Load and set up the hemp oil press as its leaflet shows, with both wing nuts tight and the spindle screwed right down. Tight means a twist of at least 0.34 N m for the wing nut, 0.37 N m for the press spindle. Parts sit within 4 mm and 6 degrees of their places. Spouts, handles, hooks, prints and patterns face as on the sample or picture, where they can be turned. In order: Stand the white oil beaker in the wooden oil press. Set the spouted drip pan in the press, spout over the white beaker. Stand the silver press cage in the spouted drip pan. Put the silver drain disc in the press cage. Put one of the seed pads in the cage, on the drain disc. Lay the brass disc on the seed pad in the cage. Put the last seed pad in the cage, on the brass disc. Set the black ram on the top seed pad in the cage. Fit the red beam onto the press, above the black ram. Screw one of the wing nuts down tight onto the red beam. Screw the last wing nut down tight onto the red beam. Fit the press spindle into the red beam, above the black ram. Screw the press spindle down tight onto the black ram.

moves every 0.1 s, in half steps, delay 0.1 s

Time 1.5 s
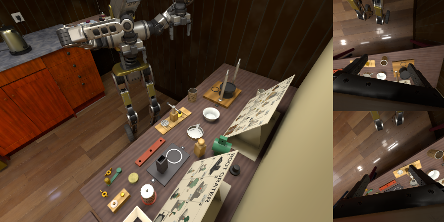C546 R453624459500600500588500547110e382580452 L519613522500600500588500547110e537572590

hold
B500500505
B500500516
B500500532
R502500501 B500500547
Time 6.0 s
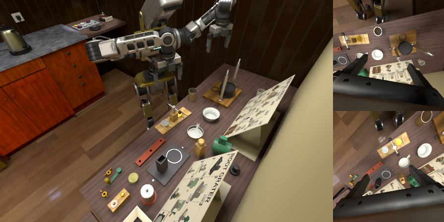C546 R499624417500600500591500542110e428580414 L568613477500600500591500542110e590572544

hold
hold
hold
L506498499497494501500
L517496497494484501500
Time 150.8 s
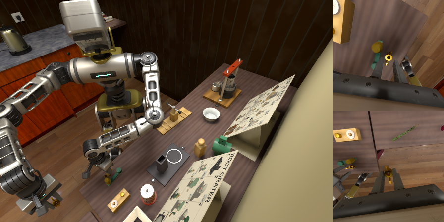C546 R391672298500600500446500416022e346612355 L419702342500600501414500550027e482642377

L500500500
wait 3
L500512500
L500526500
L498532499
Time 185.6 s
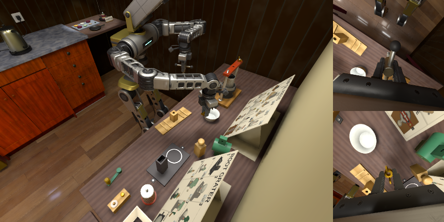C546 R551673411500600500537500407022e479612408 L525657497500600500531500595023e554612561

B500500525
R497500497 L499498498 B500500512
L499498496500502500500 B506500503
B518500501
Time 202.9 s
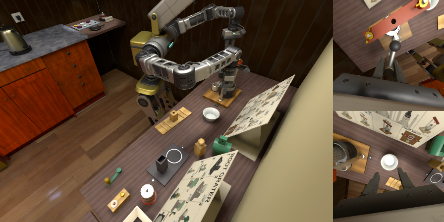C546 R575653435500600500487500401050e516600394 L598633513500600500402500479023e576596580

L506478454500424498500
L507478456500424500500
R500500500 L507478456500424500500
L506480454500424500500
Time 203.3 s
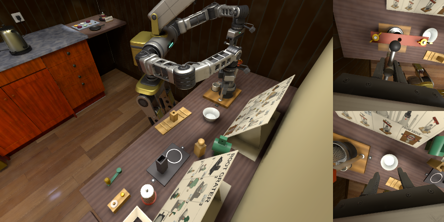C546 R575653435500600500487500401050e516600394 L599629503500600500430500428023e578591570

L506480454500424500500
L505484456500428500500
L504490462500436498500
L504500471500450498500
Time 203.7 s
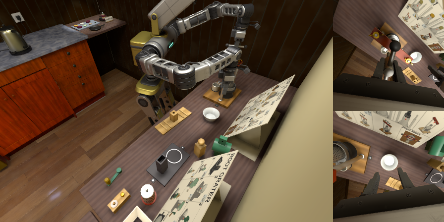C546 R576653435500600500487500401050e516600394 L601625493500600500480500402023e578587559

L504506479500464500500
L502512489500480500500
L499512496500494500500
L500506500
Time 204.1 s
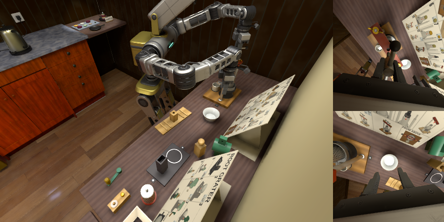C546 R576653435500600500487500401050e516600394 L602627488500600500509500400023e578587555

hold
L498498500
L498498500
hold
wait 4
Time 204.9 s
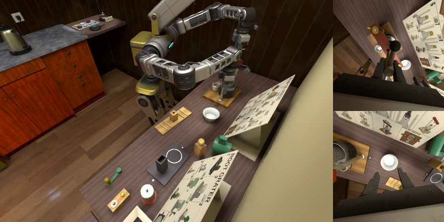C546 R576653435500600500487500401050e516600394 L601628488500600500509500400023e579588555

L498498500
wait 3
L505500503
L510506506502500500500
L509508504e498496500
L505508503502500498500
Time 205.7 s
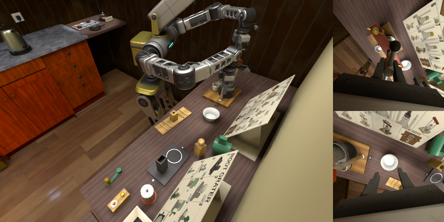C546 R576653435500600500487500401050e516600394 L602629488500600500509500400023e579588555

L502504502
L500504502
L500506500
L500506500
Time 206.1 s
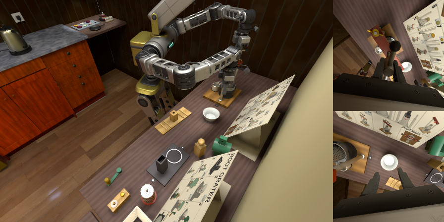C546 R576653435500600500487500401050e516600394 L603630489501600501509501400023e579588555

L500504500
hold
L498500500
hold
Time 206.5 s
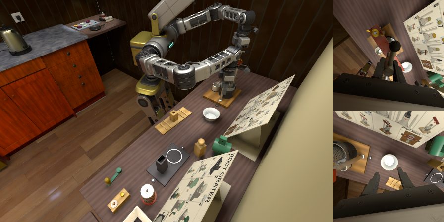C546 R576653435500600500487500401050e516600394 L603632489501600501509501400023e579588555

L500498500
hold
L500498500
L500506500
L498518500
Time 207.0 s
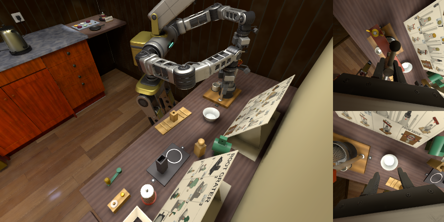C546 R576653435500600500487500401050e516600394 L603632489501600501509501400023e579589556

L498528500
L500532500
L500530500
L498524500500506500500
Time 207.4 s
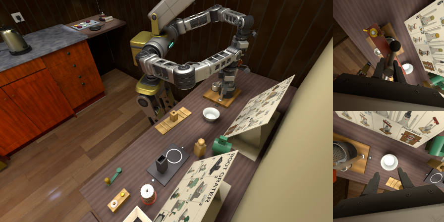C546 R576653435500600500487500401050e516600394 L603638489501600501509501400023e580591556

L498516500500522500500
L500508500500538502500
L498504502500560502500
L498502500502578500500
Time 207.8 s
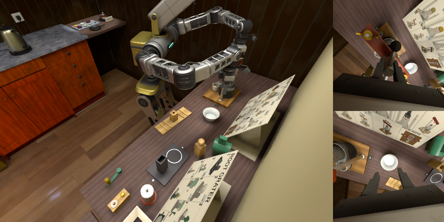C546 R576653435500600500487500401050e516600394 L603643489501600500494500400023e580594557

L498502502502590500500
L498502500502594500500
L498502500502586500500
L498502500502574500500
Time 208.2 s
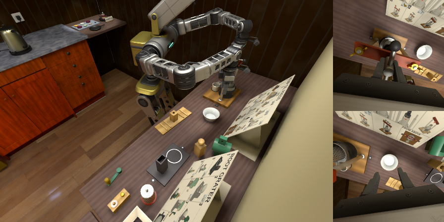C546 R576653435500600500487500401050e516600394 L603643489501600500434500425023e581596557

L498502500502554500500
L498502500502532500500
L498502500502516500500
L498504500502506500540
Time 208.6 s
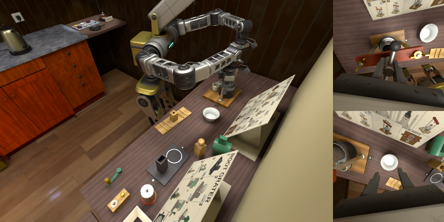C546 R576653435500600500487500401050e516600394 L603643489501600500410500456023e581597557

L498504500502500500540
L498502500502498500540
L500500500502500500537
hold
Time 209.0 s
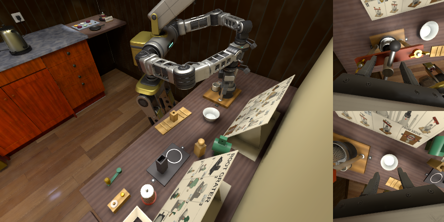C546 R575653435500600500487500401050e516600394 L603643489501600501408501460077e581597557

hold
hold
hold
L507476513498500500500
L517458529
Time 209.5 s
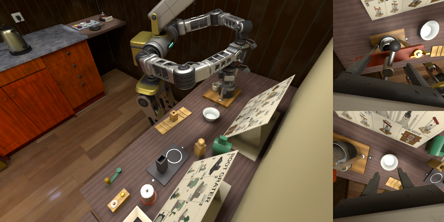C546 R575653435500600500487500401050e516600394 L603643489501600501408501460100e581597556

L528468551
L535490566500502502500
L549500557500504502500
L558504530500504500500
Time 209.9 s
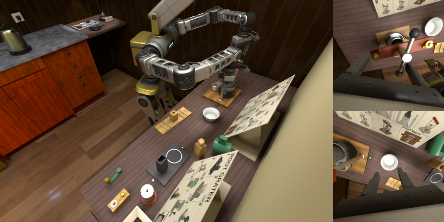C546 R575653435500600500487500401050e516600394 L609637499500600500408500461100e580596564

L563504499
L561502468500502500500
L545502443500504500500
L521502428500504498500
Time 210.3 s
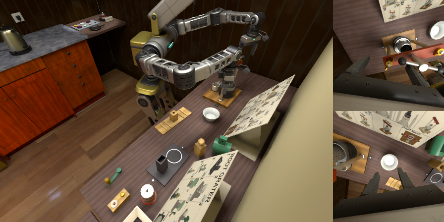C546 R575653435500600500487500401050e516600394 L623637498499600500407499464100e581597557

L493502428500502498500
L467500442500502498500
L448500468500502498500e499490506
L438500495500504500500
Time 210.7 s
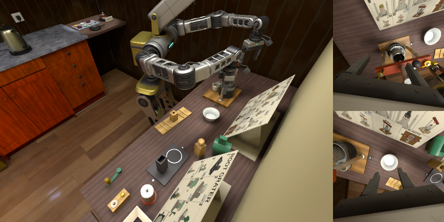C546 R576653435500600500487500401050e516600394 L620638485500600500406500466099e580596544

L440500527
L454500553498502500500
L480500570498504500500
L507500572500504502500
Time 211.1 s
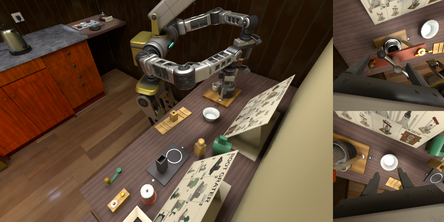C546 R576653435500600500487500401050e516600394 L609638490501600500405501468099e581595556

L534500554502504502500
L554502531502504502500
L563502499
L561502470500504500500
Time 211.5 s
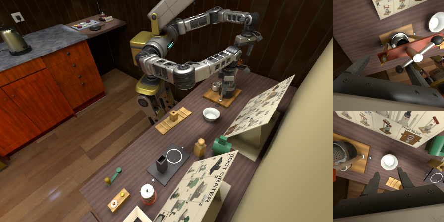C546 R575653435500600500487500401050e516600394 L617638502500600500404500471100e581596563

L545502443
L521502428500502498500
L493502428500502498500
L466502440500504498500
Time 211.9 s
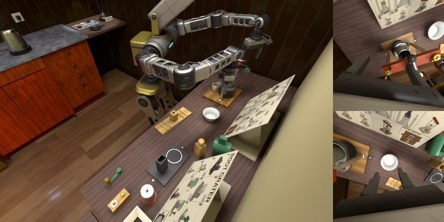C546 R575653435500600500487500401050e516600394 L625638491499600500404499473100e581597547

L448500466
L438500495500502500500
L442500527498502500500
L456500552498504500500
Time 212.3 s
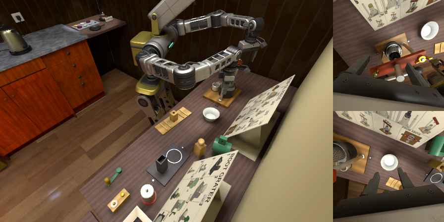C546 R576653435500600500487500401050e516600394 L613639484500600500403500476099e581596546

L482500567
L507500570500502502500
L535500556502504502500
L554502533
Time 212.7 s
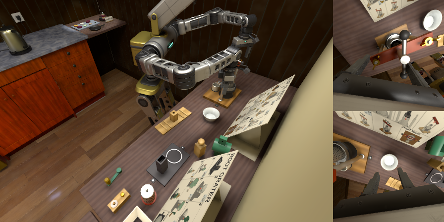C546 R575653435500600500487500401050e516600394 L611639498500600500402500478100e581597562

L563502499500504500500
L561502470500504500500
L543502444500504500500
L519502428
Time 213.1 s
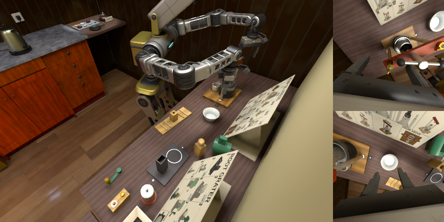C546 R575653435500600500487500401050e516600394 L623639496499600500402499481100e581598555

L491502428500502498500
L466502438500504498500
L447500464
L437500493500502498500e504490538
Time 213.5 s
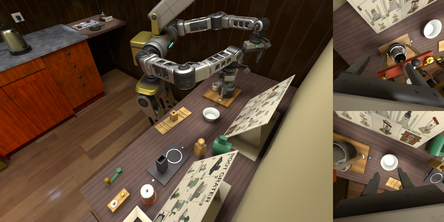C546 R576653435500600500487500401050e516600394 L620639482500600500401500484099e580598541

L442500527500502500500
L456500552500502502500
L482500567498504502500
L507500572
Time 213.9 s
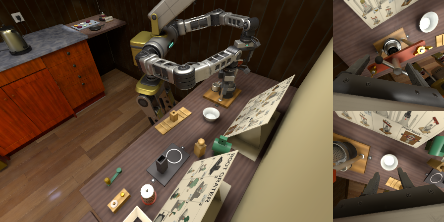C546 R576653435500600500487500401050e516600394 L609640489500600500401500486100e581596553

L535500558500504500500
L554500533
L562502501502504502500
L562502472
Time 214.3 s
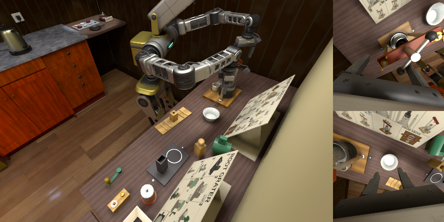C546 R575653435500600500487500401050e516600394 L618639499500600500401500488100e581597561

L543502444500504500500
L522500430
L508490451
L502478481
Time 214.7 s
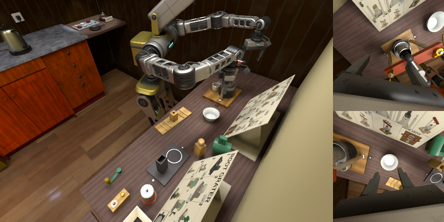C546 R575653435500600500487500401050e516600394 L625639488499600500400499491100e581598544

L500470498
L494470501
L482476502
L468484503
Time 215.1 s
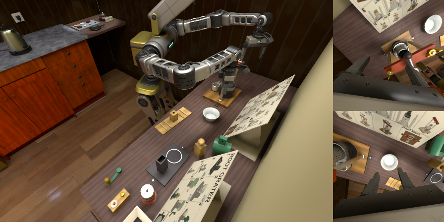C546 R575653435500600500487500401050e516600394 L624633487500600500400500491100e580595540

L450492505
L436498506
L432500507
L438504505
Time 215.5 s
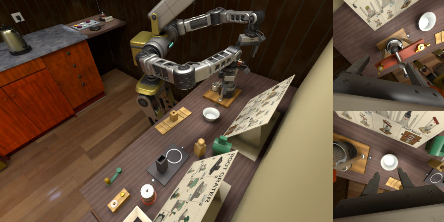C546 R575653435500600500487500401050e516600394 L613632488500600500400500491100e580594549

L453514502
L471524500
L488530501
L496532501
